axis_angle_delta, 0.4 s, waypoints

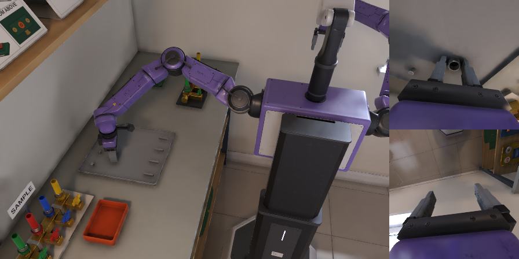R 544 -59 291, 0 0 -100, 0 100 0, 94. L -80 731 19, 0 0 -100, -92 -38 0, 38. Base. Camera -910 156 1046, 71 19 -68, 26 -97 -1

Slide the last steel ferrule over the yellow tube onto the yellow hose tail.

right position: 0.0 0.0 0.0
left position: 0.0 0.0 0.6; rotation: 0.37 0.20 0.91 0.1; gripper: 0.0
base: 0.0 0.0 0.0
